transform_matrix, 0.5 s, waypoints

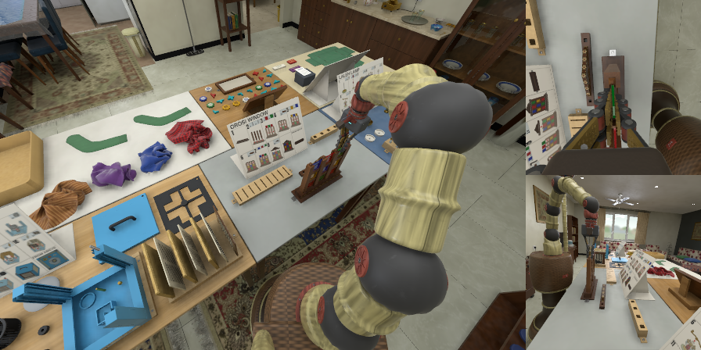R 611 -147 240, 1 -1 -100, -83 -56 -1, 3. Base. Camera 6 191 878, 58 1 -81, 1 -100 0
matrix: 0.560 -0.829 0.011 0.611 -0.828 -0.560 -0.007 -0.147 0.012 -0.005 -1.000 0.240; gripper: 0.003
base: 0.000 0.000 0.000

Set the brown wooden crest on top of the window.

matrix: 0.560 -0.829 0.010 0.611 -0.828 -0.560 -0.007 -0.146 0.012 -0.005 -1.000 0.240; gripper: 0.028
